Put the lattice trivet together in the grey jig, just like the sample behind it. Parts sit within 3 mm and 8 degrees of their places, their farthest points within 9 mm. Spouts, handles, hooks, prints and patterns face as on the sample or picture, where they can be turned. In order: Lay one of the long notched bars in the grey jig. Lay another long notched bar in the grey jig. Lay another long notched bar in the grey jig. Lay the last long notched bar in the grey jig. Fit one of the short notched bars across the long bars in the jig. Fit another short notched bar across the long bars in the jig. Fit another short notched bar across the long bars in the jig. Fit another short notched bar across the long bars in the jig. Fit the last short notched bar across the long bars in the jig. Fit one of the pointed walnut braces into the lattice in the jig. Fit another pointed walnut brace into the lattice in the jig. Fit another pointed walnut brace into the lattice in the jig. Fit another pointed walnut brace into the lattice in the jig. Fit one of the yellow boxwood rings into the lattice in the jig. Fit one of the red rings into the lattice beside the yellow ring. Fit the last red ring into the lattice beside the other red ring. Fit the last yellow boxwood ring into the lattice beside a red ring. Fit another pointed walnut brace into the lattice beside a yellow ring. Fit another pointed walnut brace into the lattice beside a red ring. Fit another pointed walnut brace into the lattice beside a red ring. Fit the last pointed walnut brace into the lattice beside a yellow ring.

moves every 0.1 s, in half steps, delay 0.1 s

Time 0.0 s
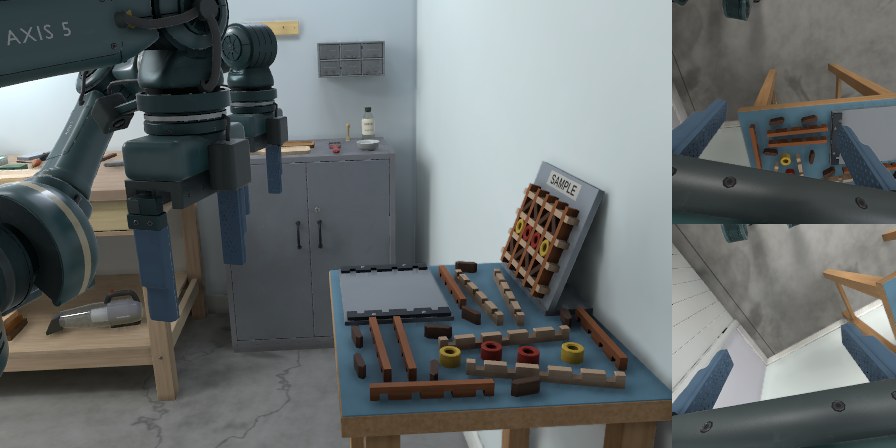C518 R469555365500600500529500596110e415513314 L469563460499600500529500596110e407520499

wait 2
B501503501
B502506502
B503509503
B504511504
B506514506
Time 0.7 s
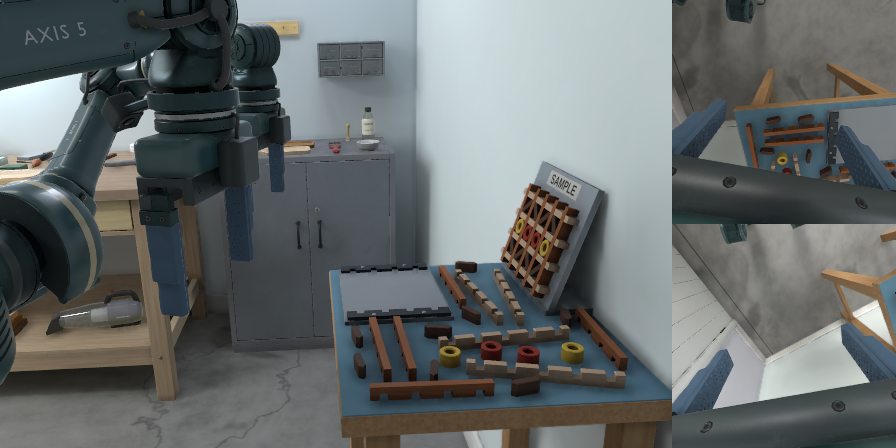C518 R471555368500600500529500596110e417513318 L471563463499600500528500596110e408520502

B507517507
B507520507
B508522508
B509524509
B510527510
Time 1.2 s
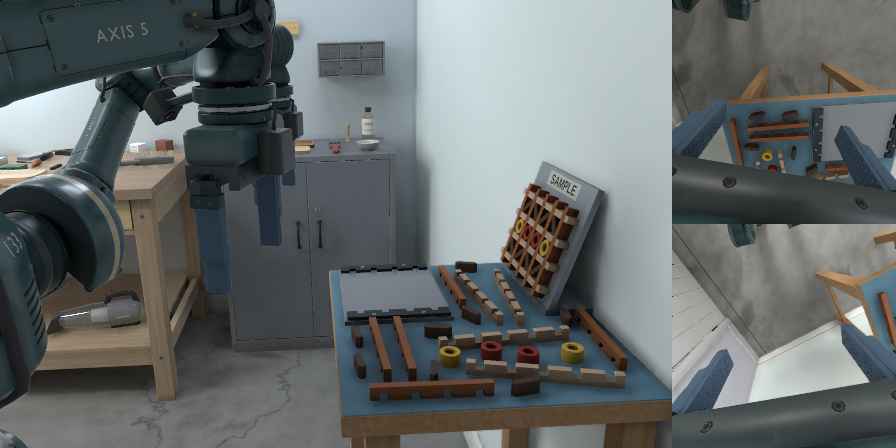C518 R479555380500600500526500597110e426513328 L475562475499600500526500597110e411520512

B510529510
B511531511
B512533512
B513534513
B513536514
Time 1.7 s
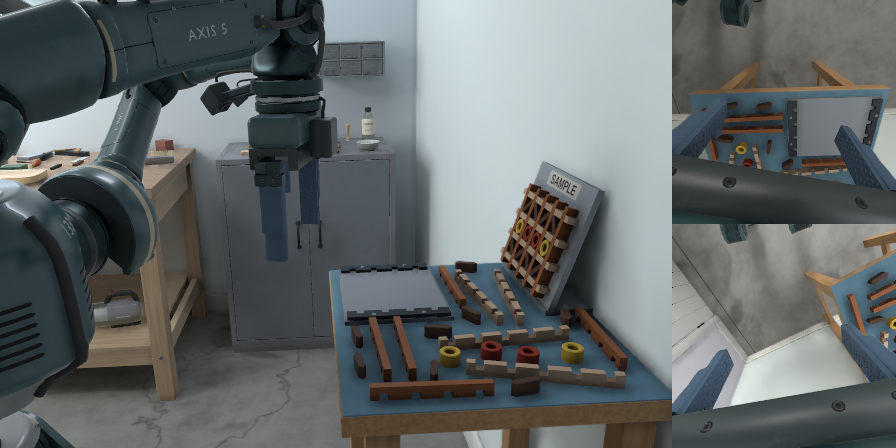C518 R489555399500600500522500598110e439513344 L482563494499600500522500598110e417520528

B513538514
B514539514
B515539514
B515540515
B515541515
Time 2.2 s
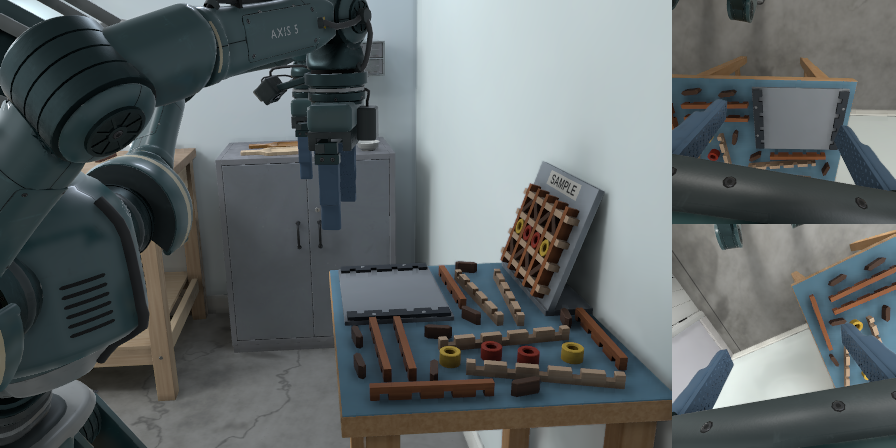C518 R502555422500600500517500599110e454513366 L489563517499600500517500599110e422520547

B515543516
B515542516
B515542516
B515541515
B515542515
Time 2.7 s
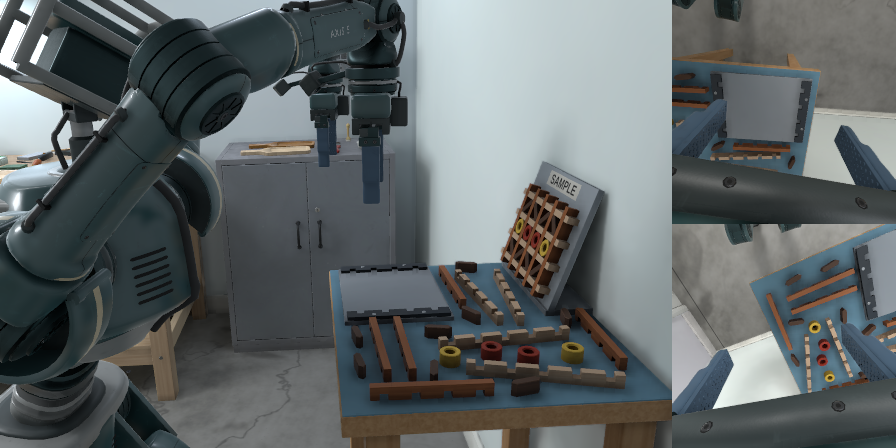C518 R513555449500600500511500599110e469513389 L495562542499600500511500599110e426520569

B515542515
B514540515
B514539515
B514538514
B513537513
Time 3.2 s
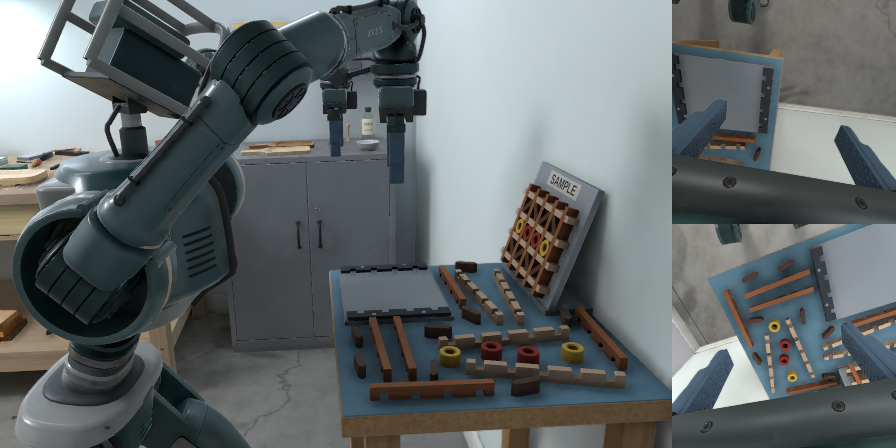C518 R522555474500600500506500600110e481513413 L500563567499600500506500600110e430520590

B513535513
B512534513
B512532512
B511530511
B510527510
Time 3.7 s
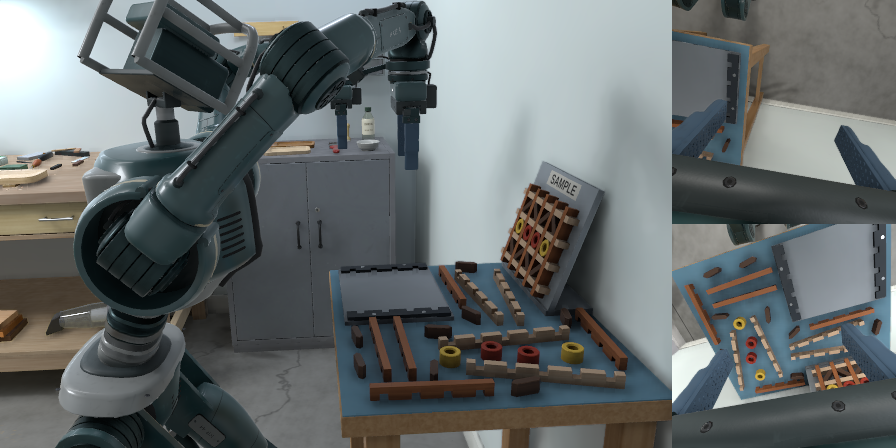C518 R529555496500600500502500600110e491513432 L503563587499600500501500600110e432520607

B509525509
B508523508
B508521508
B507518507
B506515506
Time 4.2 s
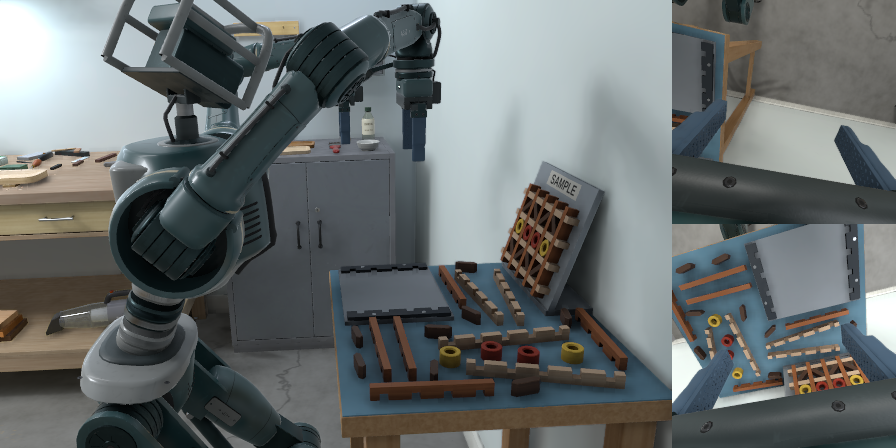C518 R533555511500600500498500600110e497513446 L504563601499600500498500600110e432520619

B504512504
B503509503
B502506502
B502503502
hold
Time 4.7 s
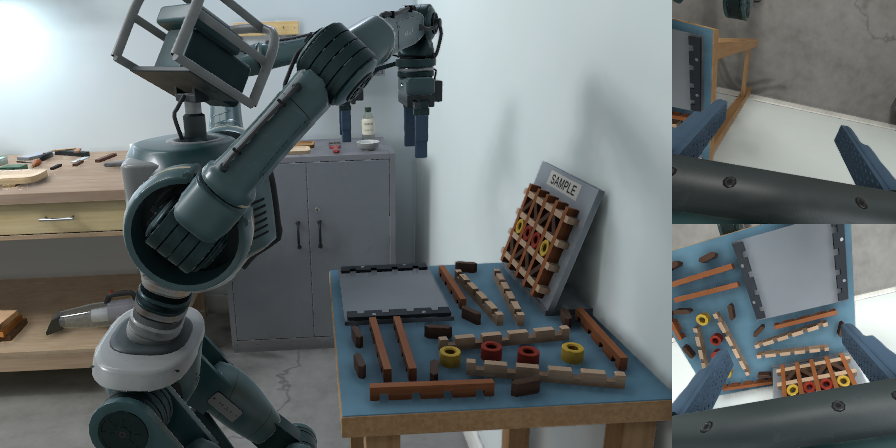C518 R535555516500600500497500600110e499513451 L504563606499600500497500600110e433520623

hold
hold
hold
hold
R508512490
R517528476500498500460
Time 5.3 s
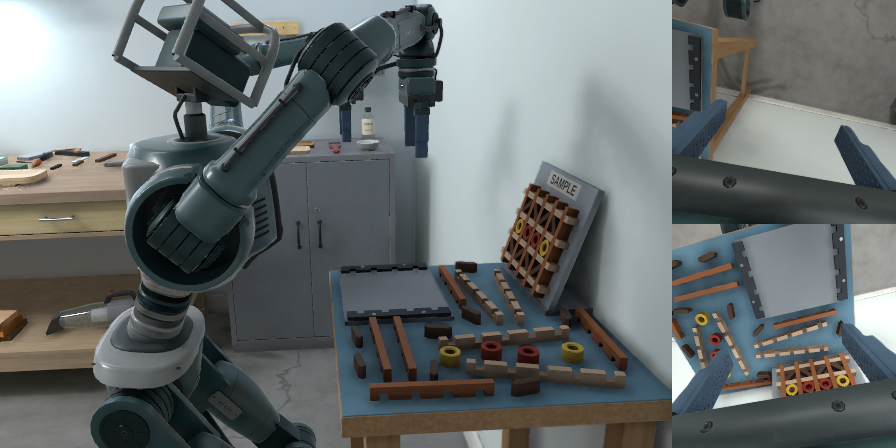C518 R535555516500600500497500600110e500513450 L504563606499600500497500600110e433520623

R530550458500498500460
R540568442500498500460
R545578433500496500460e520530443
R545580433500496500460e517530447
R545580433500496500460e518534449
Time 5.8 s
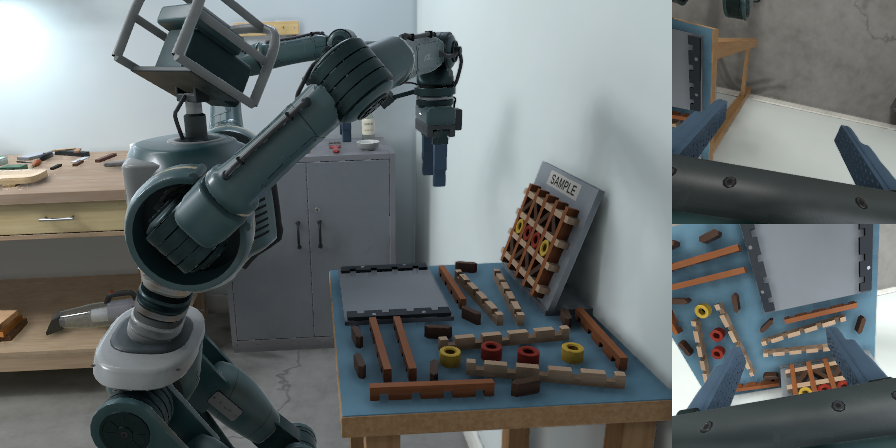C518 R544571503500600500495500600073e505520438 L504563606499600500497500600110e433520623

R545578433500496500460e517538451
R547580432500496500462e516540455
R547580432
R547580432500498500500
R544580435501496498500
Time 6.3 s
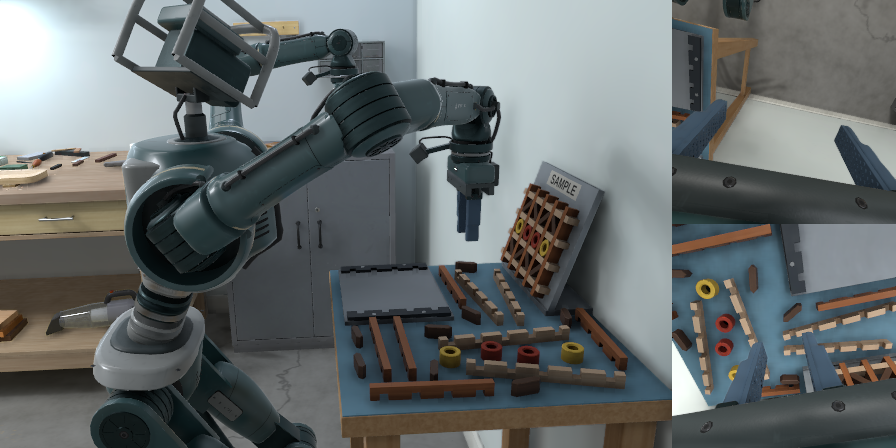C518 R555592485499600500492500600028e509531426 L504563606499600500497500600110e433520623

R544584435499496497500e511542470
R540582440498496499500e512540479
R531576454e512538485
R521566469500498500500e510534489
R511546487
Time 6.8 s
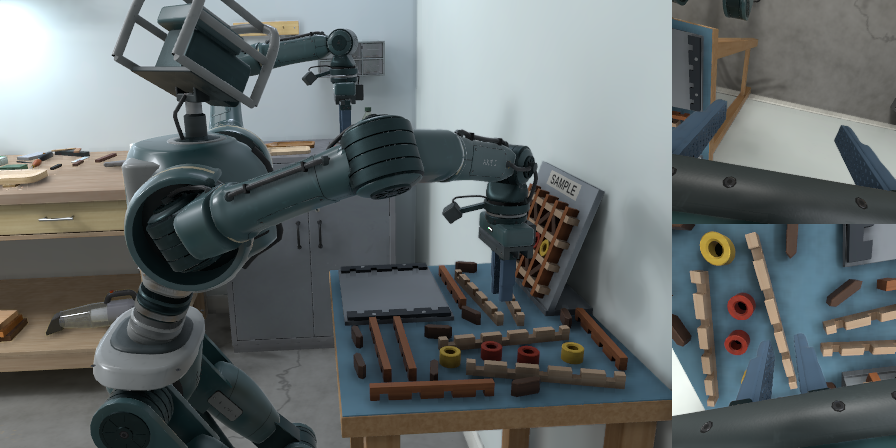C518 R565613471500600500489500599022e512541421 L504563606499600500497500600110e433520623

R503526497
R500512500
hold
hold
hold
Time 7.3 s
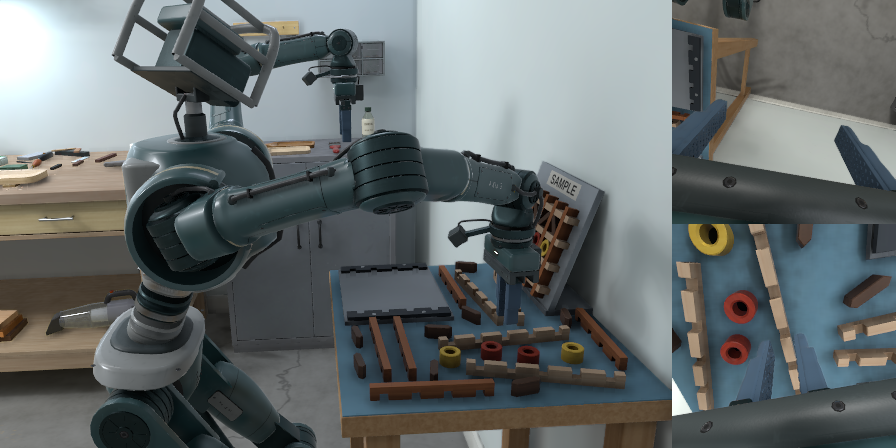C518 R566618470500600500488500599022e513543420 L504563606499600500497500600110e433520623

R497512501
R496526501
R496538501
R497538501
R499532502
R500524500
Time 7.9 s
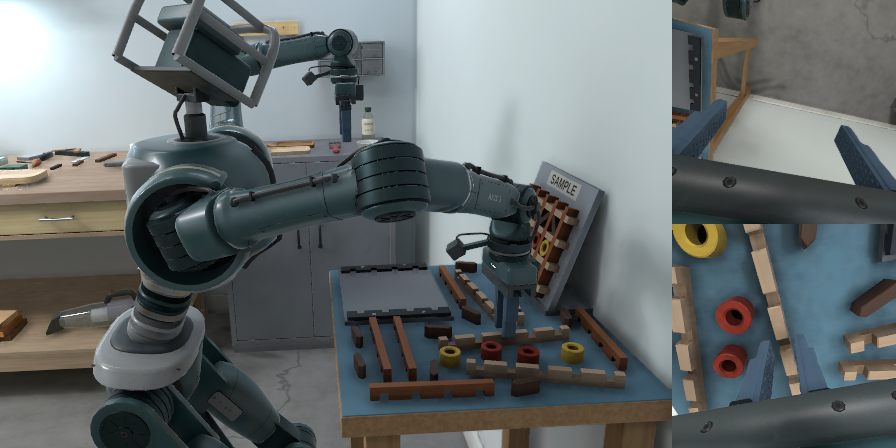C518 R565625470500600500488500599022e514547420 L504563606499600500497500600110e433520623

R500512500
R500504500
hold
R500500500500500500478
hold
hold
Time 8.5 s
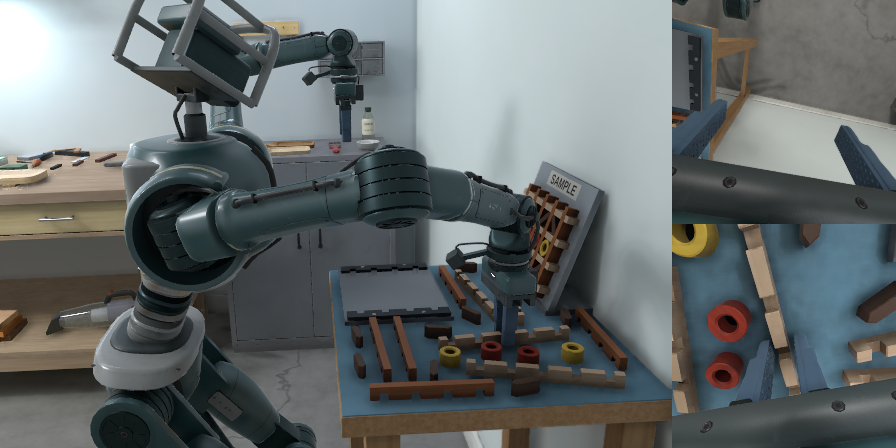C518 R565628470500600500488500599018e514548420 L504563606499600500497500600110e433520623

hold
hold
hold
R500474500e494482500
R499448502500498500500e490472499
R496438511499484502500e492472504
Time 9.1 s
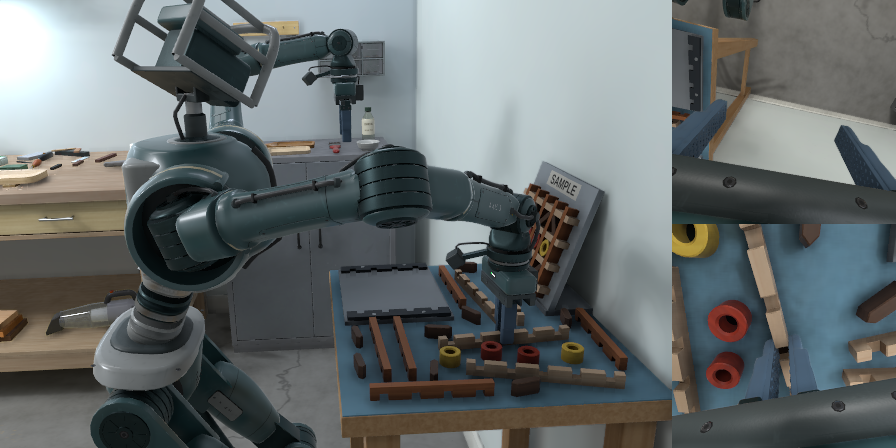C518 R565624470500600500488500599011e513545420 L504563606499600500497500600110e433520623

R488448521500470506500e498480512
R484462534500462506500
R480474546500462506500
R477484553502462507500
R476492555502462507500
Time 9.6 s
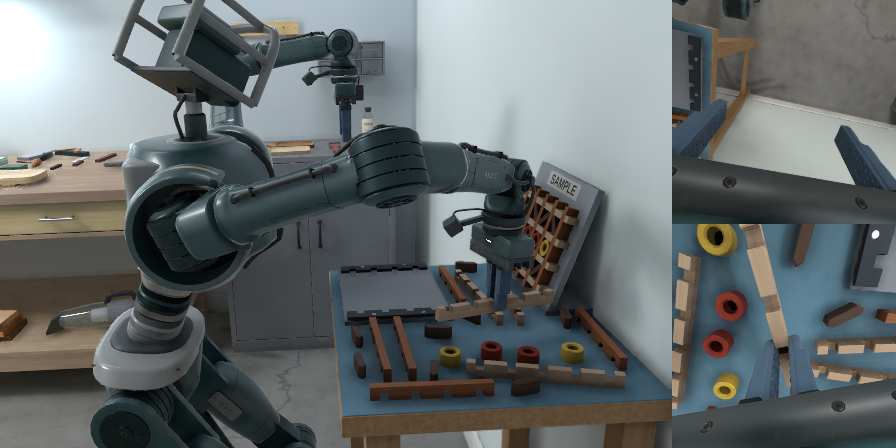C518 R562614478496600499461499592011e514542425 L504563606499600500497500600110e433520623

R476496555502462507500
R474498556504462508500
R474500555504462508500e510504538
R476500555504462508500e509504539
R476500555504462508500e511506542
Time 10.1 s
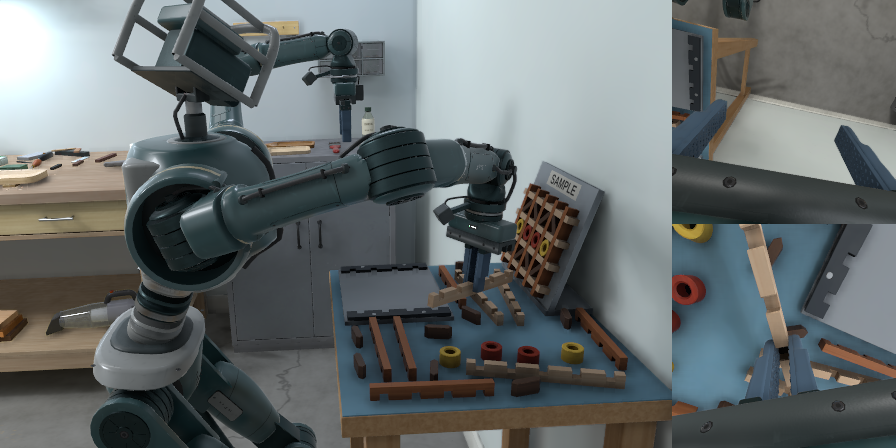C518 R555613494489599499430493571011e517544435 L504563606499600500497500600110e433520623

R474500555506462508500
R476500555506462506500
R476500555506462506500
R474500555506462506500
R474502555506462506500
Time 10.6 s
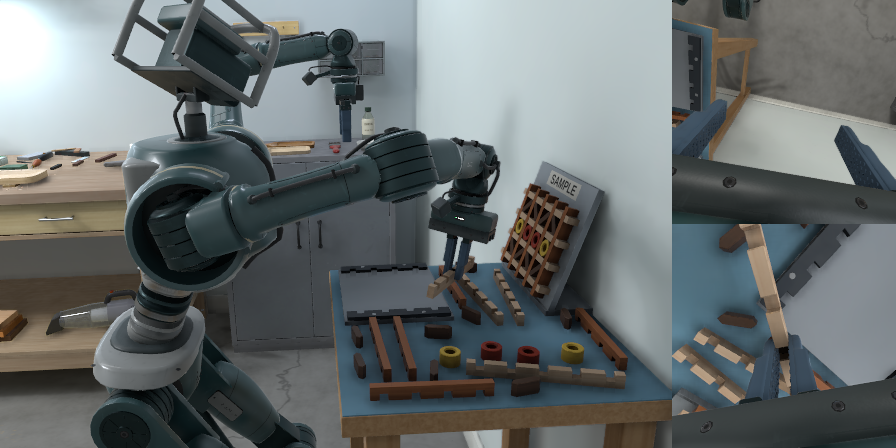C518 R549613507483599499412485546011e520547445 L504563606499600500497500600110e433520623

R476504555506462506500e504512548
R476508555508462507500e502512547
R477516553508462507500
R479522548508464507500
R484528534508470507500
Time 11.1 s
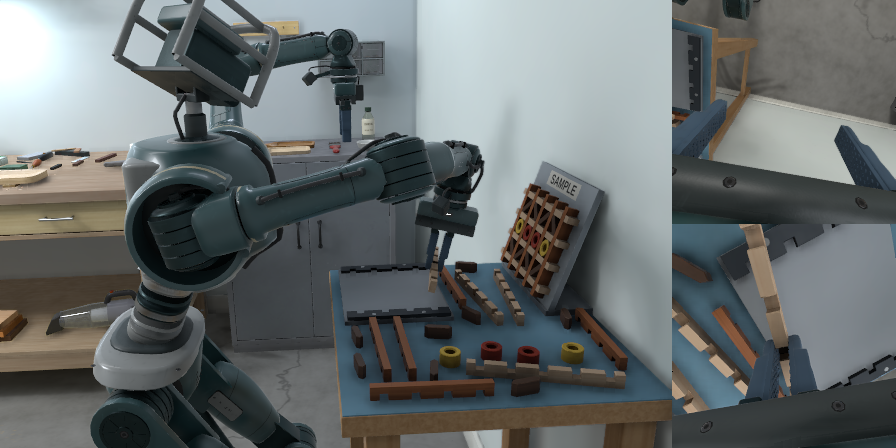C518 R542616522477597498403477509011e521552457 L504563606499600500497500600110e433520623

R491530520507476505500
R495528507503486503500
R497520503
R498512499
R498506499
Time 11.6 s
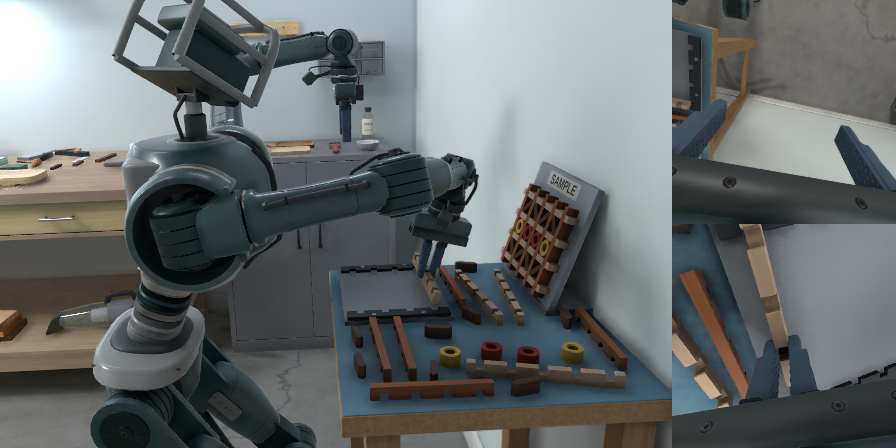C518 R541622525474597498403474497011e521557460 L504563606499600500497500600110e433520623

hold
hold
hold
R500502500
R500504500
R502506501
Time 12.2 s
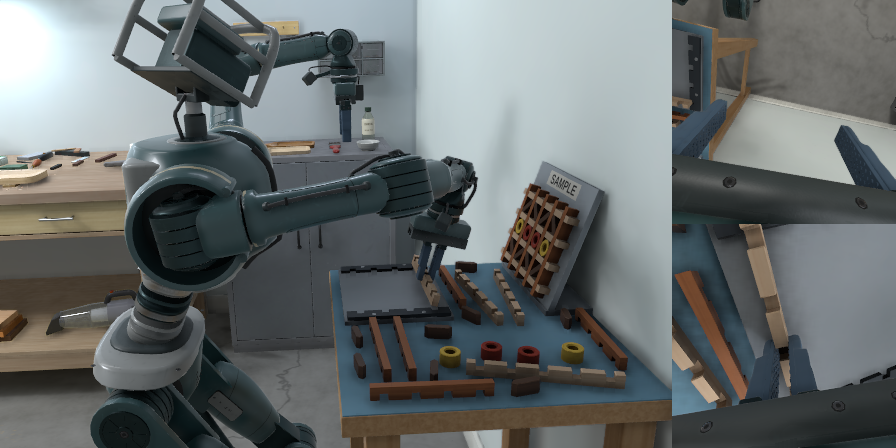C518 R540623525474597498403474498011e521557460 L504563606499600500497500600110e433520623

R501506503
R501504503
R501502504
hold
R501500503503500499500
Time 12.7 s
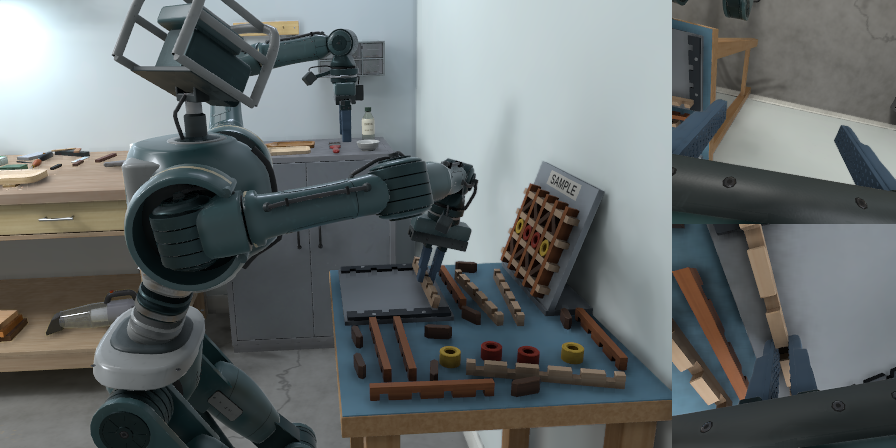C518 R541624525474597498403474498011e521558460 L504563606499600500497500600110e433520623

R503502503
R506502502501500496500
R503502503501500490500
R501502503502500477500e498474482
R501506503502500469500
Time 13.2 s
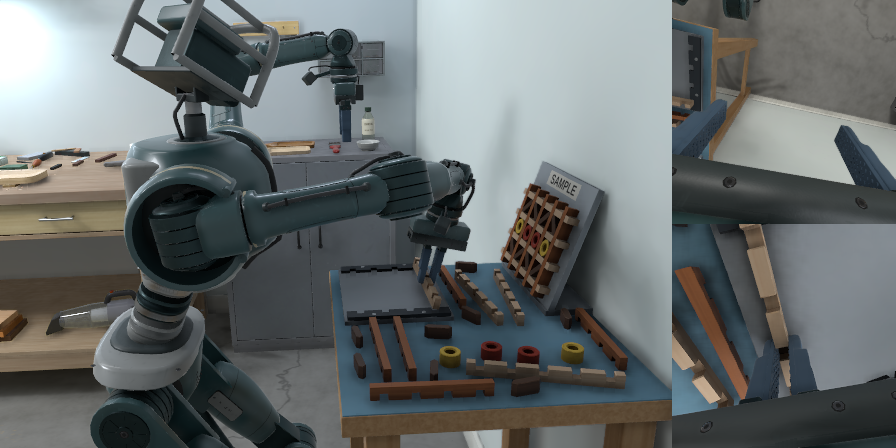C518 R541624525482598499402482497011e521556458 L504562606499600500497500600110e433520623

R501506503503500467500
R501506503501500473500
R501502503502500484500
hold
hold
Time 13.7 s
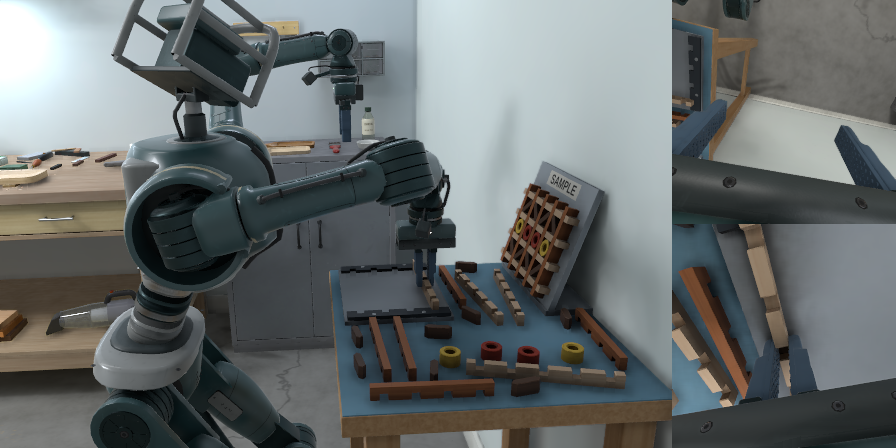C518 R541625525500600500400500497011e520551455 L504563606499600500497500600110e433520623

hold
R500500500500500500500
hold
hold
hold
R500500500500500500510
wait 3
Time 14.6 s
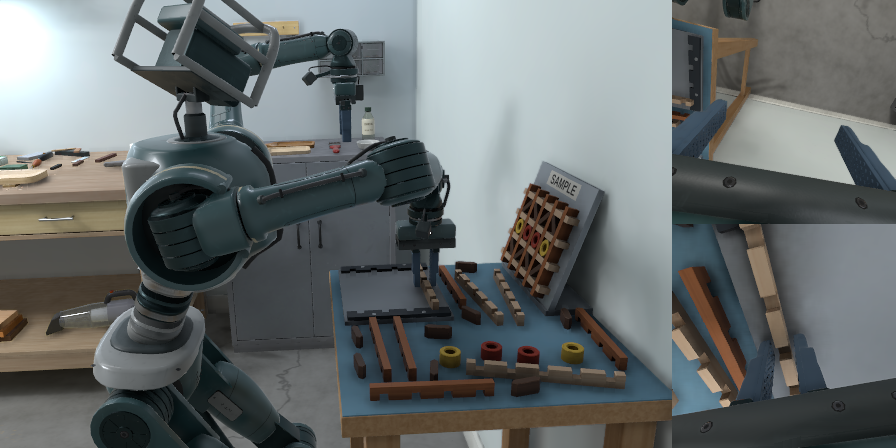C518 R541625525500600500400500497021e520551455 L504563606499600500497500600110e433520623

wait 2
R502474501
R506446500501500498500
R524430493499502496500
R543434486500504494500
R569452478501506492500e494480494
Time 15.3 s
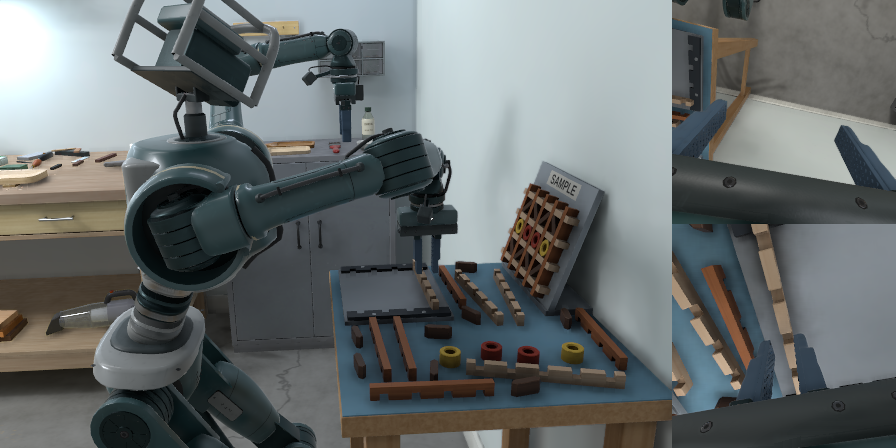C518 R544615524502600500400502498021e519546454 L504563606499600500497500600110e433520623

R586474473501506490500e499494497
R591492471500506489500e502508501
R594502470500508489500e504516506
R594514470501508490500e507524511
R587524471501506490500e507530511
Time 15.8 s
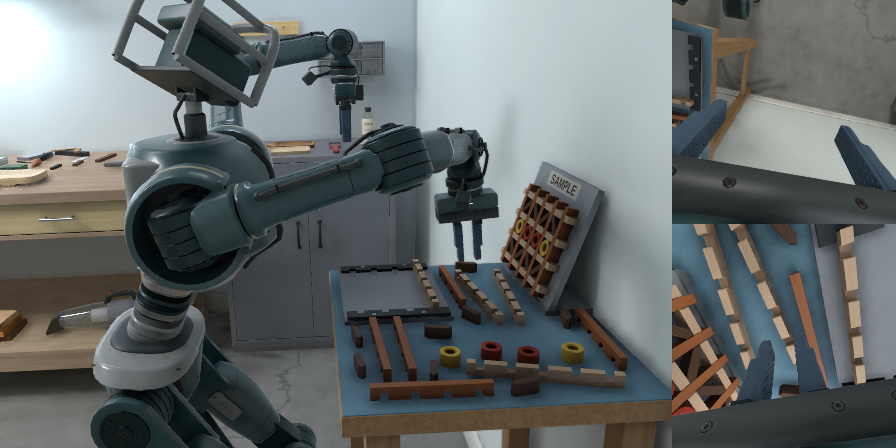C518 R566610517511599500401511504021e520548455 L504563606499600500497500600110e433520623

R562536480501504492500e507532511
R536542487500504494500e504526506
R517536495
R506524500
hold
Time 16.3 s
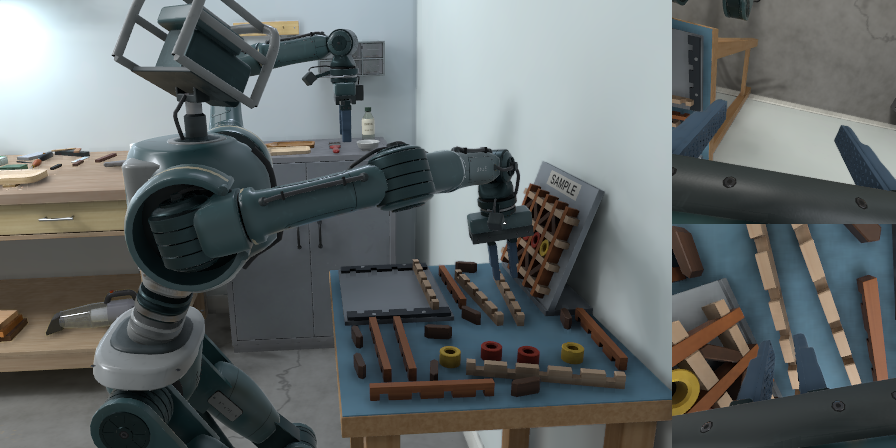C518 R578619513515599500401515507021e521554457 L504563606499600500497500600110e433520623

hold
R500500500
hold
R501502498
R503512499
R504522499
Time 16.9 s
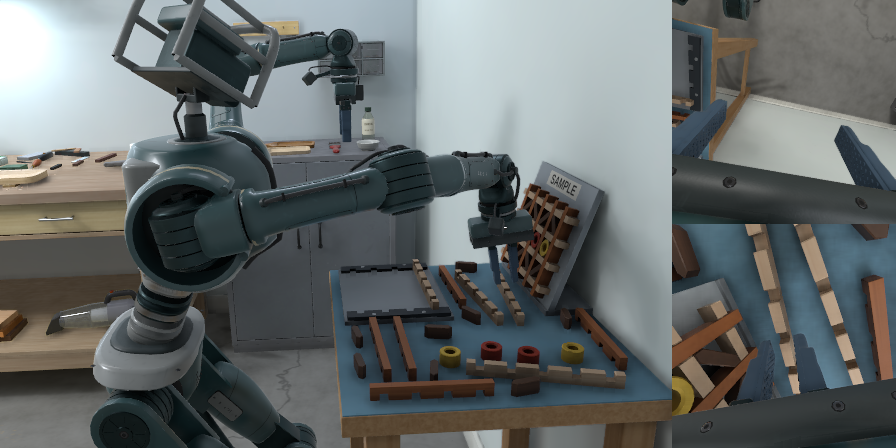C518 R578620513516599500401516507021e521555457 L504563606499600500497500600110e433520623

R504530501
R504532499
R504528499
R504522501
hold
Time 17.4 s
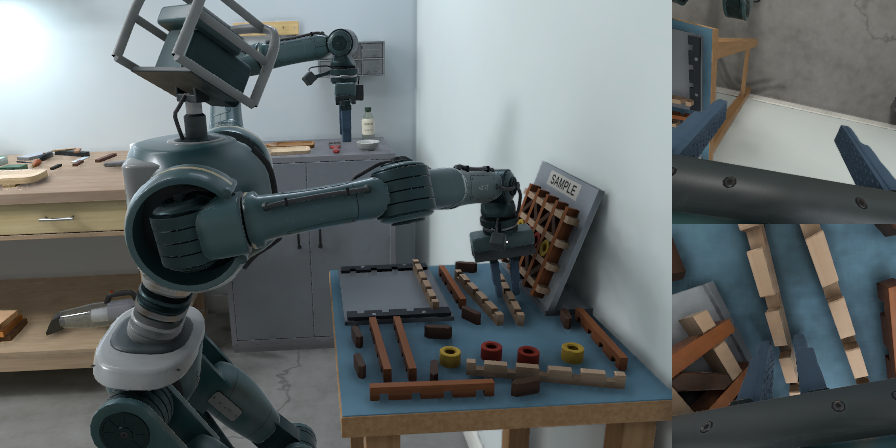C518 R580628513516599500401515507021e522560458 L504563606499600500497500600110e433520623

hold
hold
R501500498501500498479
hold
R500500500500500500500
hold
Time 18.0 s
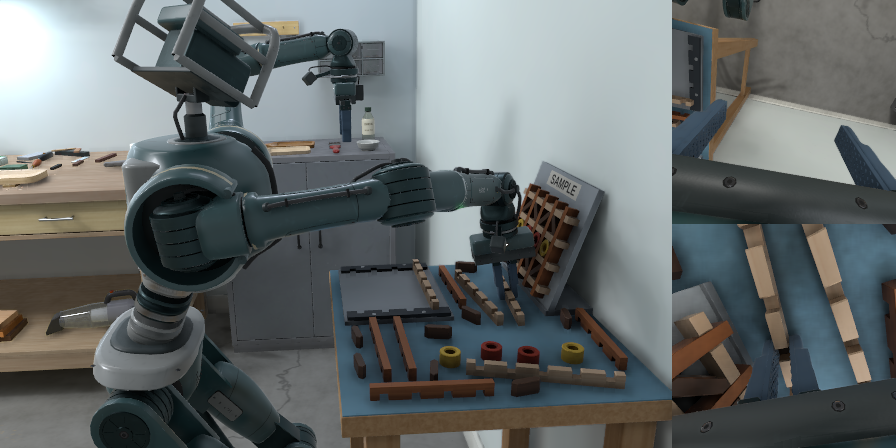C518 R580628513516599500402516507012e522560458 L504563606499600500497500600110e433520623

hold
hold
R496474499
R487448500499500502500
R468432506499498508500e493456491
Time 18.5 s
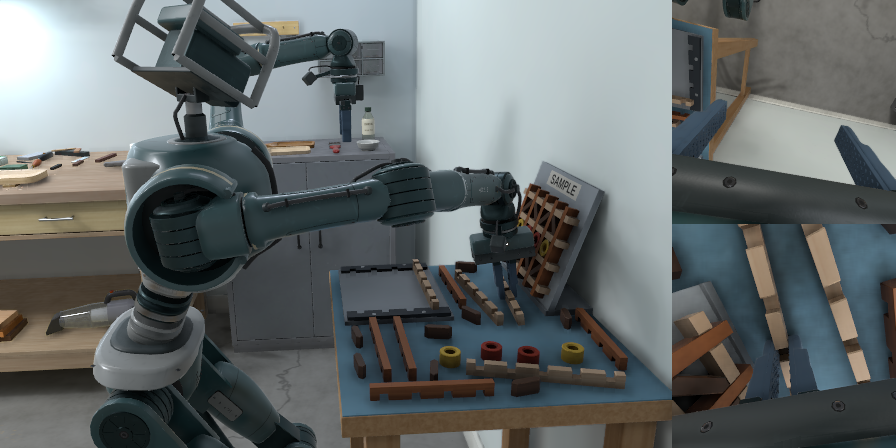C518 R579625513516599500402516507011e521557457 L504563606499600500497500600110e433520623

R445438512500496517500e493458495
R426456516499494521500
R412478520500494523500
R405492522500496523500
R403498521501496522500e501492492
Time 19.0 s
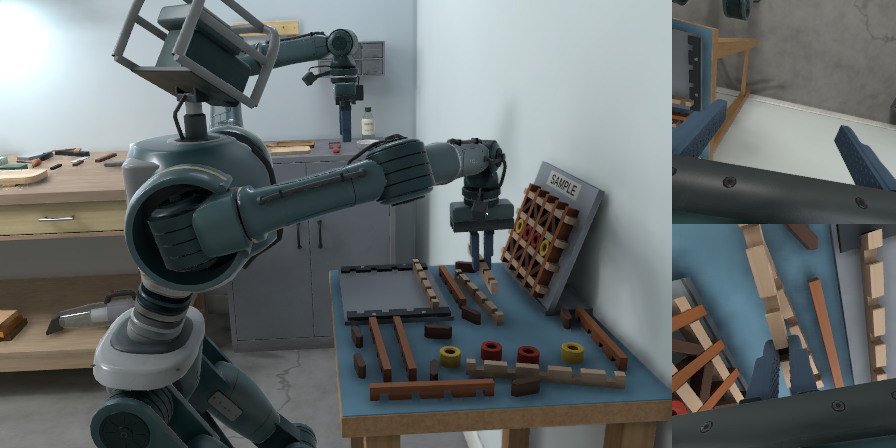C518 R562613517501600501400501503011e520550454 L504563606499600500497500600110e433520623

R403502523501494522500e498492493
R403504521498494523500e499498497
R405510522500496523500e502506501
R410520521501496522500
R433532516502496518500
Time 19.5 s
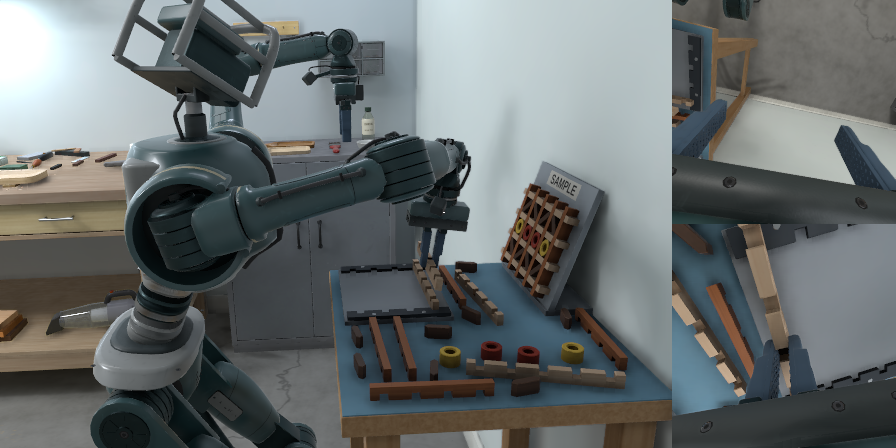C518 R537615522481598500402481499011e520550453 L504563606499600500497500600110e433520623

R459538509501496515500
R482532504
R493522502
R496512501
R498506499
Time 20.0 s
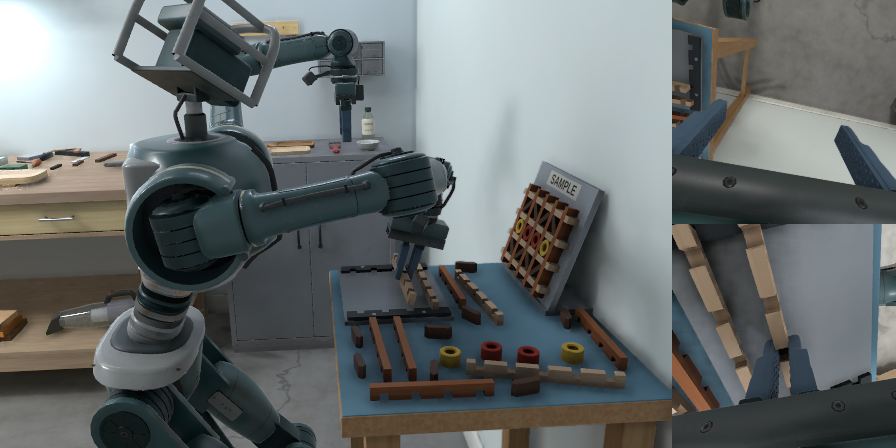C518 R529622524473596500404473497011e521555454 L504563606499600500497500600110e433520623

hold
hold
hold
R500502500
R502504501
R501506503497500501500
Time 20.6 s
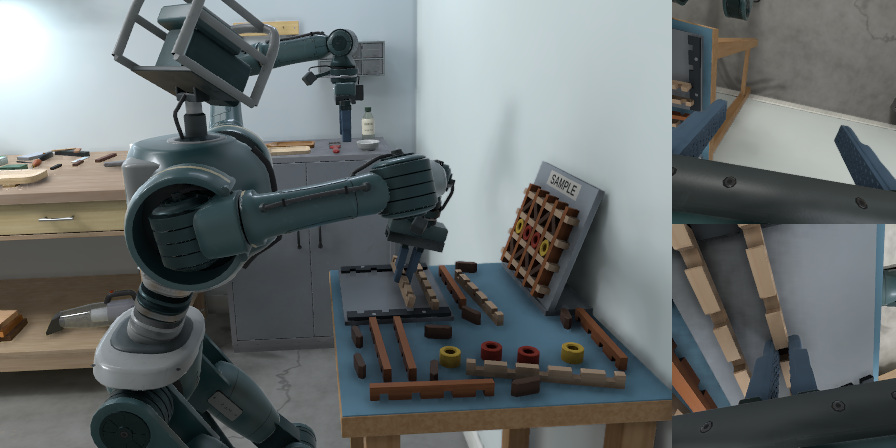C518 R529623524473596500404473497011e522556454 L504563606499600500497500600110e433520623

R501506503
R501504503500500500500
R501502503
R501502503
hold
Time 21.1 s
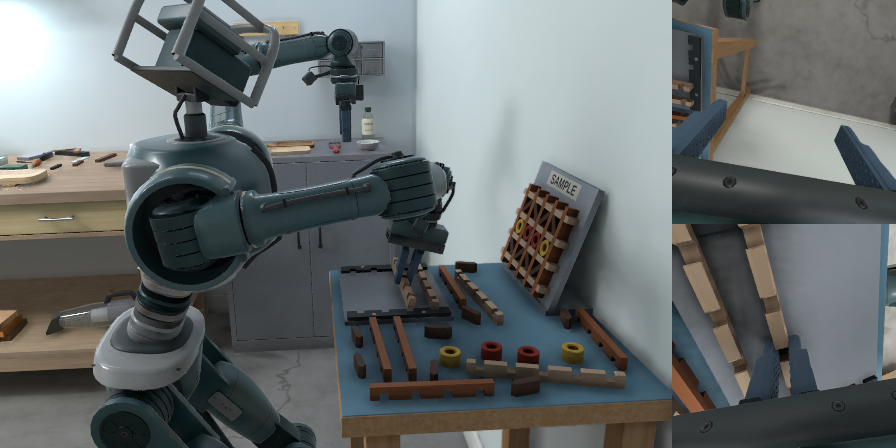C518 R529624525473596500404473497011e522557455 L504563606499600500497500600110e433520623

R502502501503500499500
R504502501
R504502501501500490500
R501504503502500477500
R501506503501500468500e493464489
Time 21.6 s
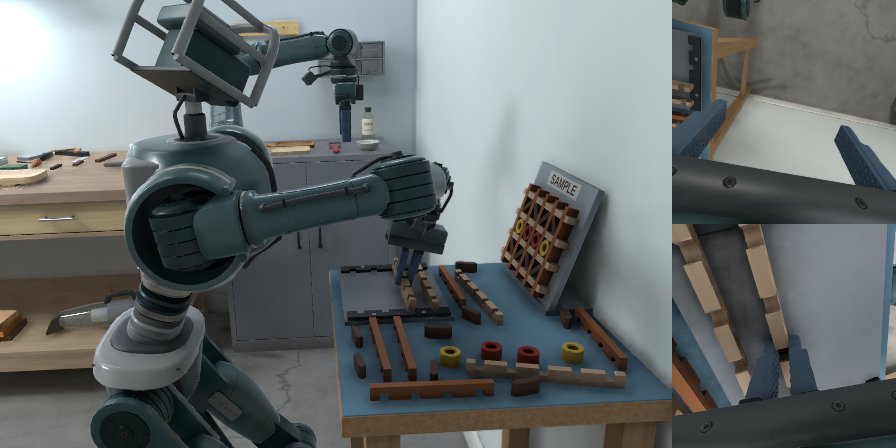C518 R529625525480598501402480497011e521555453 L504562606499600500497500600110e433520623

R501508503501500468500
R501506503501500473500
hold
hold
R500500500
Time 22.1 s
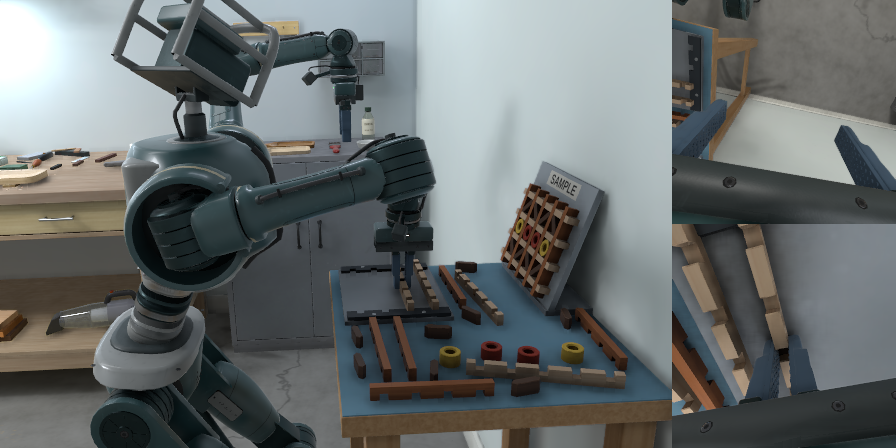C518 R529626525498600501400498497011e520550453 L504563606499600500497500600110e433520623

hold
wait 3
R500500500500500500510
hold
hold
hold
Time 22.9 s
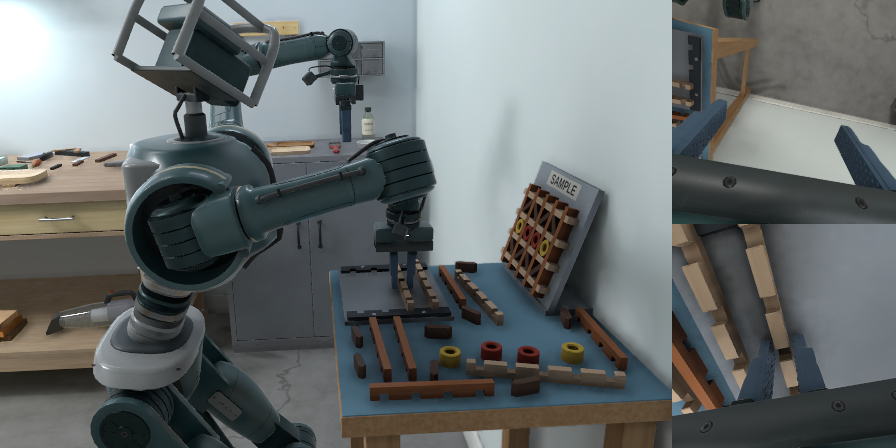C518 R529626525498600502400498497021e520550453 L504563606499600500497500600110e433520623

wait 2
R502472501
R509444499501500498500
R533426491499496497500
R562434482498494499500
R588456472498492499500e498494493
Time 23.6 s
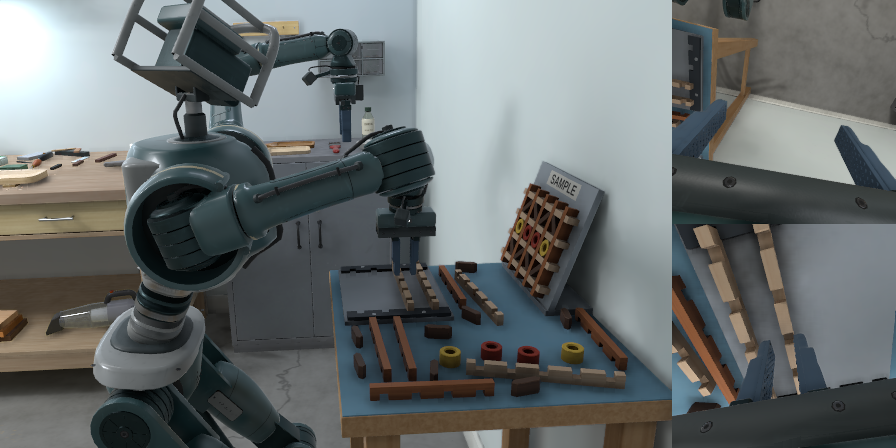C518 R534615524499600501400499495021e519545451 L504563606499600500497500600110e433520623

R603482467498492499500e503508499
R610502465498492499500e506522506
R604518469501492498500e509532512
R581536476499492497500e507534515
R552548485499494497500
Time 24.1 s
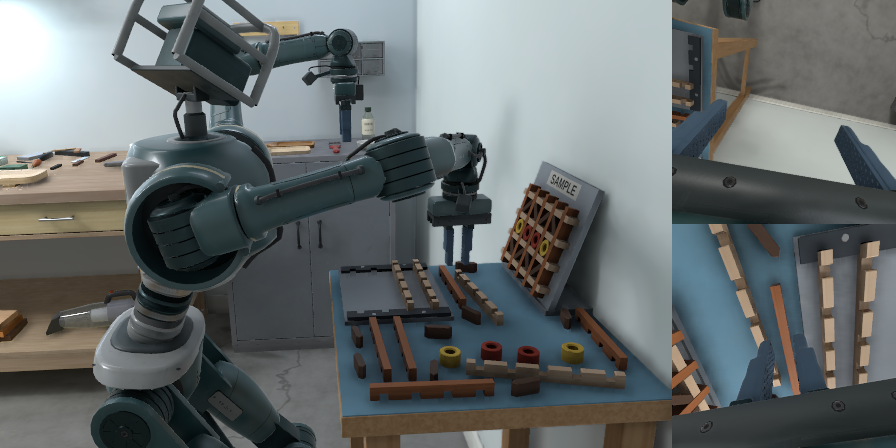C518 R560613515499600501401500488021e521551452 L504563606499600500497500600110e433520623

R524542493
R509528499
R502512501
hold
hold
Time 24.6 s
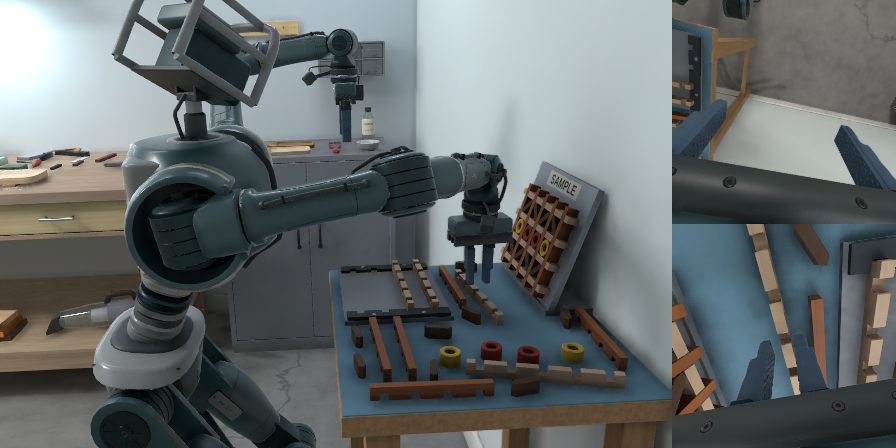C518 R565620514500600500401500486021e521555453 L504563606499600500497500600110e433520623

hold
R498516499500498500500
R498534499
R500538500
R500530500
R499516502
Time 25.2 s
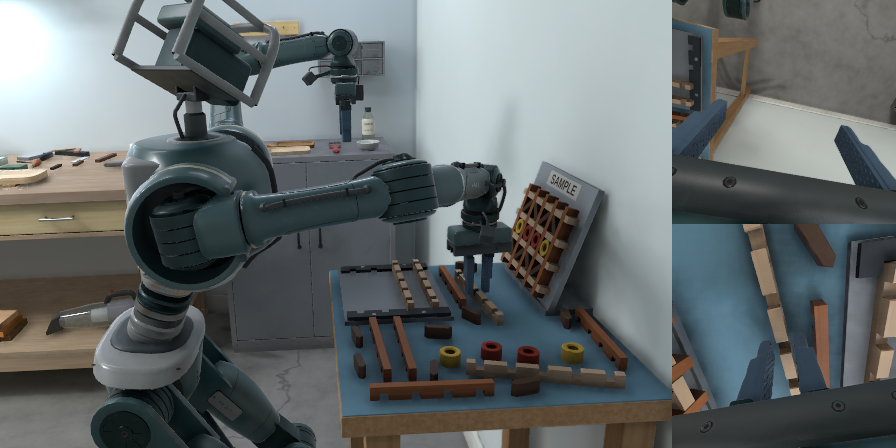C518 R565626514500600500401500486021e522559453 L504563606499600500497500600110e433520623

hold
hold
R500500500500500500479
hold
hold
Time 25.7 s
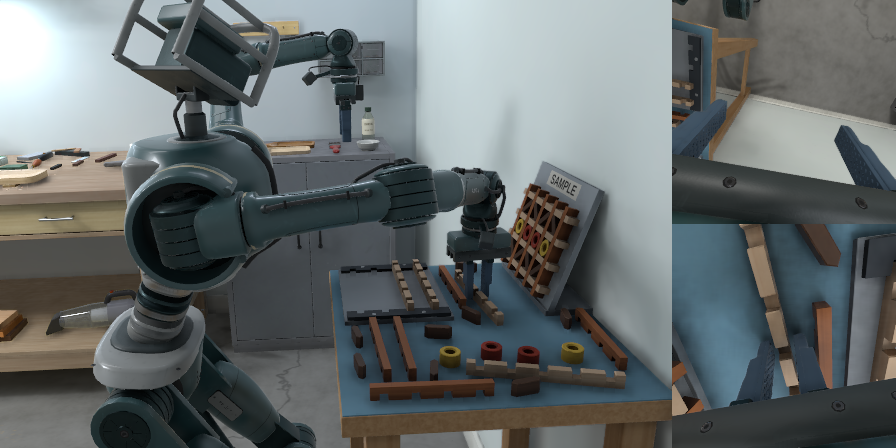C518 R564628514500600500401500486014e522559454 L504563606499600500497500600110e433520623

hold
hold
hold
R500474500
R496448501e495468496
R470430506500502506500e493456495
